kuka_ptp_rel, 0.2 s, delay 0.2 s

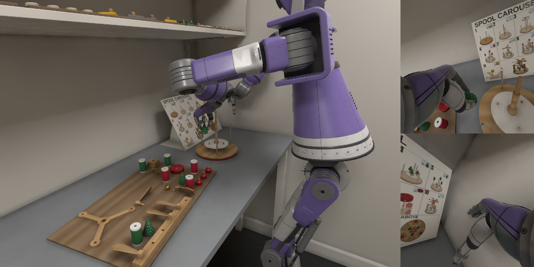R joints -63 132 30 108 25 -79 140, 490 -400 172, 27 -32 -91, 59 -69 42, 96, tips 15 -12 123, 21 106 124, 4 106 125, -13 107 122. L joints 91 27 -105 117 33 -85 125, 433 18 165, 7 -19 -98, -93 -36 0, 9, tips 15 -29 124, 15 -62 125, 7 -44 63, -10 -42 56. Torso joints 520. Base. Camera -135 899 501, 53 -78 -33, -84 -54 -4

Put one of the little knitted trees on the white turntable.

R: PTP_REL {A1 -0.15, A2 0.06, A3 0.00, A4 -0.07, A5 0.00, A6 0.03, A7 0.04}
L: PTP_REL {A1 -3.15, A2 -4.47, A3 -1.09, A4 -6.91, A5 -2.06, A6 2.32, A7 0.39}
L: GRIP(0.0)
